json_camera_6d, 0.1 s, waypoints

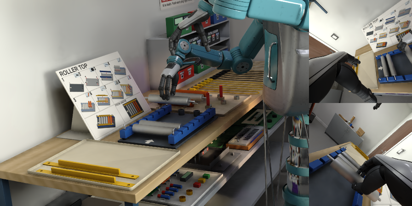R 56 -25 2013, -6 100 4, -49 0 -87, 26, tips 16 26 124, 22 67 125, 5 68 125. L 121 -178 1726, 8 96 26, 100 -7 -2, 96, tips 15 12 123, 21 -106 124, 4 -106 125. Base. Camera 623, -8 -96 -26
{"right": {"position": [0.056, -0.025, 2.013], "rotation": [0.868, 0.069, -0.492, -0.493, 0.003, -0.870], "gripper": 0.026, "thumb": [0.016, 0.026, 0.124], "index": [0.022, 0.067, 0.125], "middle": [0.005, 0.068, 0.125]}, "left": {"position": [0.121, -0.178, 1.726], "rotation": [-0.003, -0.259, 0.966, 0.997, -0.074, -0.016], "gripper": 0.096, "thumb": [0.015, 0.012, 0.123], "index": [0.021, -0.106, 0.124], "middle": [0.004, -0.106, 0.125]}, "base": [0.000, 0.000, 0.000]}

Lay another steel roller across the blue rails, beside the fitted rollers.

{"right": {"position": [0.046, 0.004, 1.957], "rotation": [0.866, 0.072, -0.495, -0.498, 0.036, -0.866], "gripper": 0.012, "thumb": [0.019, 0.051, 0.116], "index": [0.021, 0.051, 0.120], "middle": [0.005, 0.060, 0.122]}, "left": {"position": [0.121, -0.178, 1.726], "rotation": [-0.003, -0.259, 0.966, 0.997, -0.074, -0.016], "gripper": 0.096, "thumb": [0.015, 0.012, 0.123], "index": [0.021, -0.106, 0.124], "middle": [0.004, -0.106, 0.125]}, "base": [0.000, 0.000, 0.000]}
